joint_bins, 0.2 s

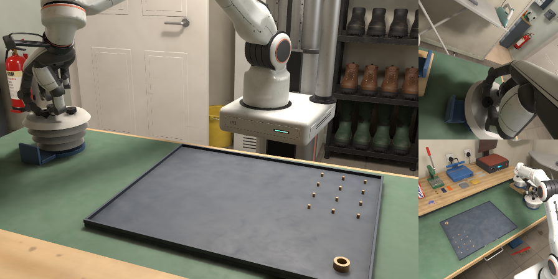R joints 16 41 66 -66 95 74, 669 -320 927, -2 1 -100, -35 -94 0, 0, tips 11 51 154, 39 81 156, 9 62 98, -14 58 89, -30 58 80. Torso joints 440. Base. Camera 1359 528 1263, -81 -46 -36, -50 87 0

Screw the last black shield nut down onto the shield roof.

128 128 128 128 128 128 1 129 128 128 127 129 128 128 128 128 128 128 128 128 128 128 128 128 128 128
